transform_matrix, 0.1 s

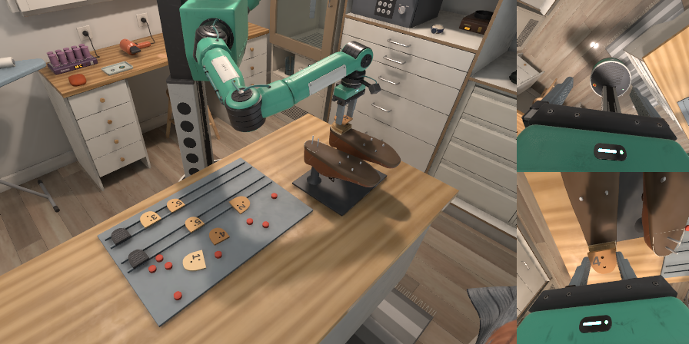R 543 -392 199, 0 1 -100, -63 -77 0, 50. L 416 184 371, 0 0 -100, 0 -100 0, 110. Base. Camera 376 -1391 797, -9 75 -65, 99 12 0
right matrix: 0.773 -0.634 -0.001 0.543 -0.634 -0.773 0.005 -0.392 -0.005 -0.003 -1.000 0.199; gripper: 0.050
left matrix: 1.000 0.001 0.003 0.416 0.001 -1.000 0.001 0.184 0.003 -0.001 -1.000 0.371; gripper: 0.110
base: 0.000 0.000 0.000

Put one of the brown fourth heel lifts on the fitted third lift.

right matrix: 0.773 -0.635 -0.002 0.542 -0.635 -0.773 0.006 -0.392 -0.005 -0.003 -1.000 0.189; gripper: 0.040
left matrix: 1.000 0.001 0.002 0.416 0.001 -1.000 0.001 0.184 0.002 -0.001 -1.000 0.371
